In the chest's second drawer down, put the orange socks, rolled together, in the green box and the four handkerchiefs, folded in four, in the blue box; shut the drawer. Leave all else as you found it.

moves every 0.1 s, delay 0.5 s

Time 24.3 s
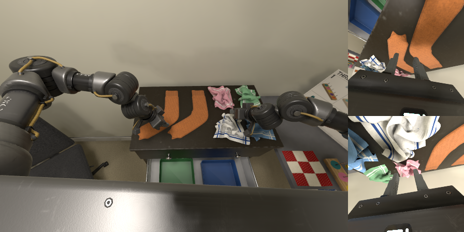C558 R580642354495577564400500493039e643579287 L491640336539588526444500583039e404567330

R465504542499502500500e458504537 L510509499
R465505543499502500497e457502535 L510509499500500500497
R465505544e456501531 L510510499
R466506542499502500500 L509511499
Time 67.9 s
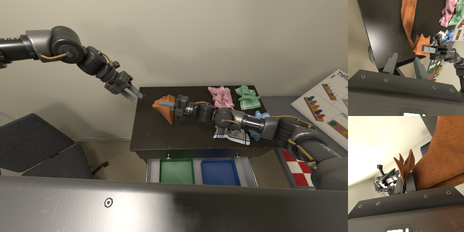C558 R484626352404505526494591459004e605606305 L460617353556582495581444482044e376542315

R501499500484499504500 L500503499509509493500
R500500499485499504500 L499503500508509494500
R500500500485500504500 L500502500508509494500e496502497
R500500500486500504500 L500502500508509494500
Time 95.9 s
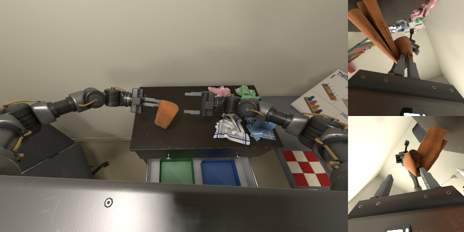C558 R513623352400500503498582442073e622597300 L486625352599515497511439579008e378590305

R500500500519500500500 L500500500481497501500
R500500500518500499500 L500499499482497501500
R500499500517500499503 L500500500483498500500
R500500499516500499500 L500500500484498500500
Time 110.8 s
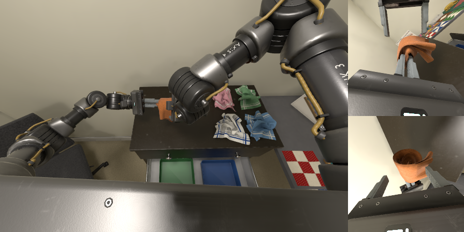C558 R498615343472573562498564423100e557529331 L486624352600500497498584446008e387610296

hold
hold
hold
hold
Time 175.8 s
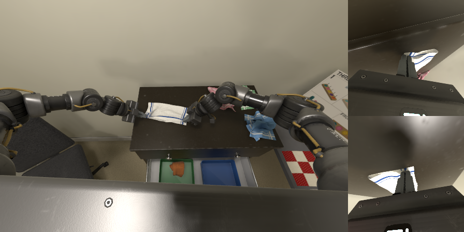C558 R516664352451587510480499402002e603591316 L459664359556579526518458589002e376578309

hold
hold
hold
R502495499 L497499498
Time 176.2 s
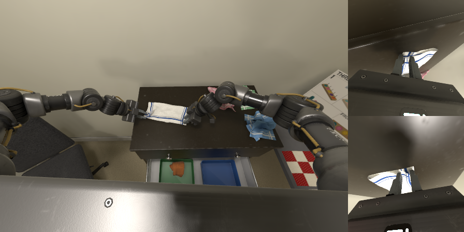C558 R516664352452587510480500402022e602591316 L459663360556578526518457589017e376578309

R505491499e507492501 L494495499
R508486498 L490490500
R508485498 L489486502
R508484498 L487484503497500500500
R507484498 L487484502493501500500
R506483498 L486483501489501500500
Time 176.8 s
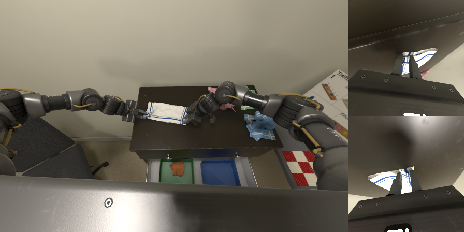C558 R516663352452587510479500402022e603590317 L459663359556579526518458589018e375577309

R507482499 L485483501486501500500
R506483499 L485482500484501500500
R505484498 L486483500483501500500
R504486499 L487484499484501500500
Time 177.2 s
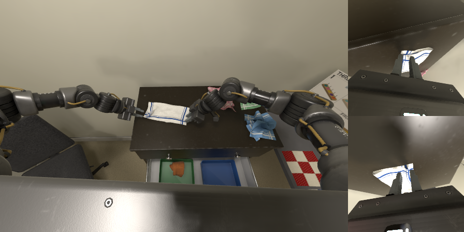C558 R519657351452587510479500402022e607586317 L454657360556579524518460590018e372573308

R504488499 L490487499487501500500
L494493500493501500500
L498497500
hold
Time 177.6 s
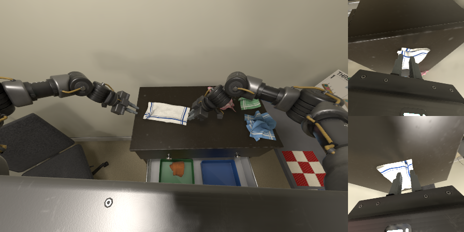C558 R522650351452587510480500402022e610582317 L448651360557582507520478596018e374566311

hold
R500499500
hold
hold
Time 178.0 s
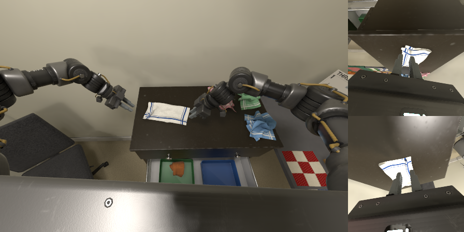C558 R523647350452587510479500402022e611581317 L445646360557582495521492598018e376563314

hold
R500499500
hold
hold
hold
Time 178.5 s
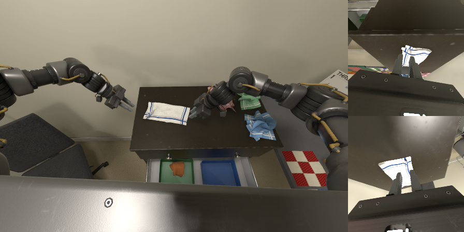C558 R523647350452587510480500402022e611581317 L445646360557582495521492597018e376563314

R499500501501498499500
R497501501502495498503
R496501502503492497500
R495501503503491496504
R494501504503489494500
R493501503504488494500
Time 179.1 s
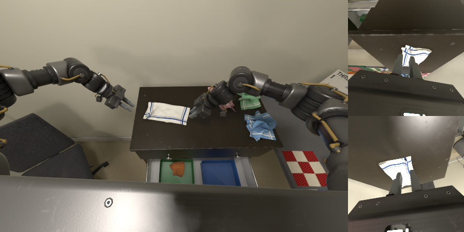C558 R523646351452587510480500402022e611580317 L445646360557582495521492597018e376563314

R494501504504487493500
R494501504505486493500
R493500506505485493500
R493501506505484492503
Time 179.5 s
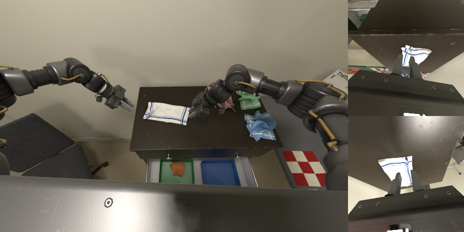C558 R521647352456589507493505400026e606578320 L445646360557582495521492597018e376563314

R492501506505483492500
R491501506506483492504e474485512
R491501506506483491500
R491501506506482491500
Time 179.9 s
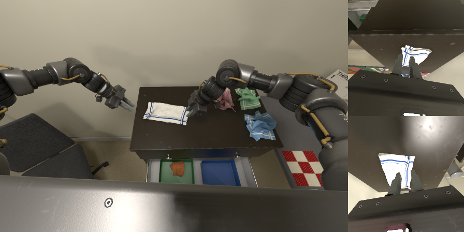C558 R518647354464593505515512402026e599575325 L445646360557582495521492597018e376563314

R491501506506482491500
R491501507506482491500
R491501508506482491500
R491501507506482491503
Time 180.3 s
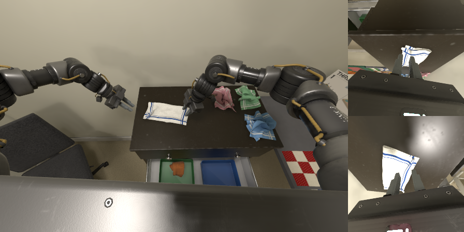C558 R515648356472596505537516408030e589569329 L445646360557582495521492597018e376563314

R490500507506482492500
R490501507506482492504
R490501508506483492500
R490501507505483492500
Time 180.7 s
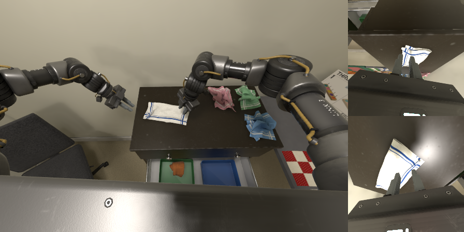C558 R511648359483598507560516422030e578565332 L445646360557582495521492597018e376563314

R490501506505484492500
R490500506505485492500
R491501506505486493500
R491501506505487494503
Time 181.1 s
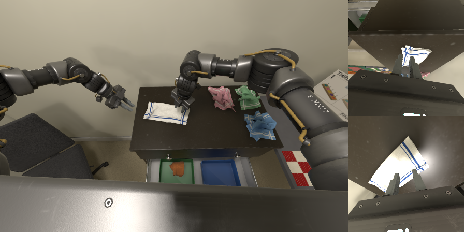C558 R507649362491599512579514441034e567562333 L445646360557582495521492597018e376563314

R491502506504488495500
R490501505504489495504
R491501504503491495500
R491501503503492496500
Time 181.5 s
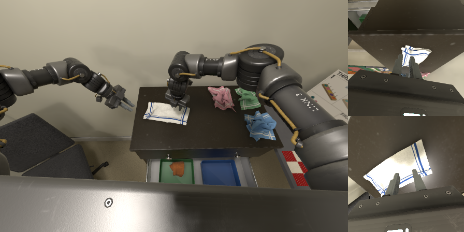C558 R503649364499598518591508460034e558559333 L445646360557582495521492597018e376563314

R492502503502494497500
R492502502502495498500
R493503501501497499503
R494503501
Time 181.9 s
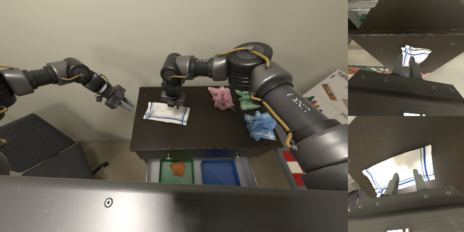C558 R499650366503597523597503476038e550559332 L445646360557582495521492597018e376563314

R493507501
R493510500
R493514499
R493516500
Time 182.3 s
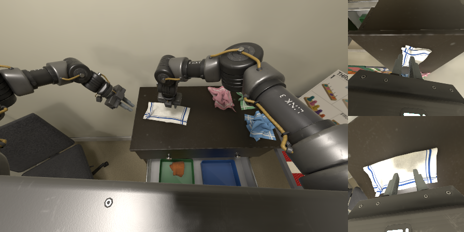C558 R496651367504597525598501482041e546559331 L445646360557582495521492597018e376563314

R494517500
R495517500
R495514500
R496512500
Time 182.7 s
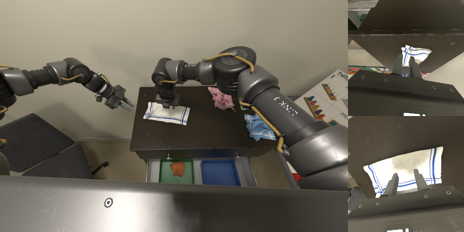C558 R494654367504597525598501482041e542562329 L445646360557582495521492597018e376563314

hold
hold
hold
hold
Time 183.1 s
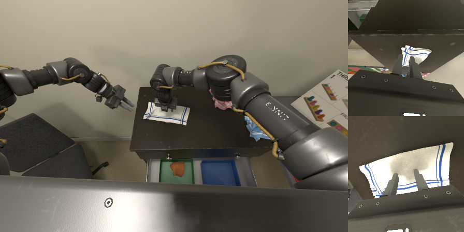C558 R491661368504597525598501482041e538567327 L445646360557582495521492597018e376563314

R500502500
R500506500
R500508500
R501508500
R501506500
